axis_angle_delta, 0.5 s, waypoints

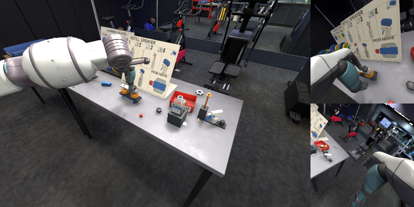R 478 -459 1271, 0 1 -100, 100 -1 0, 119, tips 21 -14 152, 30 130 154, 6 130 155. L 740 285 979, 0 0 -100, -92 -39 0, 27, tips 21 -27 153, 21 -94 155, 9 -54 92. Base. Head 15 42. Camera 224 21 1371, 72 19 -67, 26 -97 0

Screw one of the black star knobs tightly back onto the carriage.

right position: 0.1 0.0 0.0; rotation: 0.35 0.93 0.13 0.1; thumb: 0.0 0.0 0.0; index: 0.0 0.0 0.0
left position: 3.3 0.7 -2.1; rotation: -0.17 0.30 -0.94 0.1; gripper: 2.4; thumb: 0.0 0.0 0.0; index: 0.0 0.6 0.0; middle: 0.0 0.0 0.0
base: 0.0 0.0 0.0
head: 0.1 0.0
